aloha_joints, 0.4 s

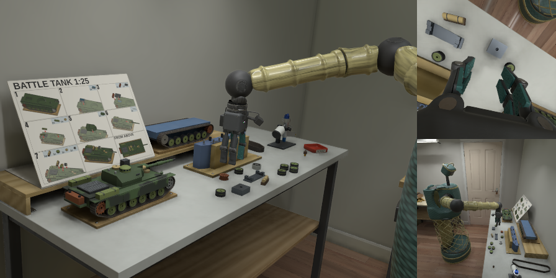R joints 116 55 56 102 -78 -75 -147, 745 -354 108, 0 0 -100, -13 99 0, 58. Torso joints 625. Camera 119 772 512, 52 -81 -26, -83 -55 7
[2.024, 0.965, 0.973, 1.782, -1.368, -1.310, -2.561, 0.52, 0.625]

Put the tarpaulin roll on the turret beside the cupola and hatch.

[2.047, 1.150, 0.940, 1.863, -1.449, -1.337, -2.685, 0.58, 0.627]
